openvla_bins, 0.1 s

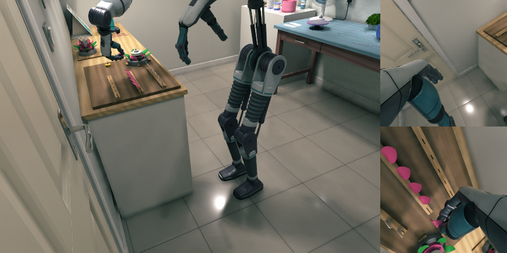R -393 -410 1457, 41 5 91, -57 79 22, 0, tips 22 49 153, 33 67 154, 9 66 154. L 45 -255 820, 34 70 62, 85 -52 12, 119, tips 22 14 152, 30 -130 154, 6 -130 154. Base. Camera 1398, -7 -83 -56

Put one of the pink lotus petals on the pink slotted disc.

130 124 128 127 137 133 1 128 128 128 128 128 128 128 128 128 128 128 128 128 128 128 255 128 128 128 128 128 128 128 128 128 128 128 128
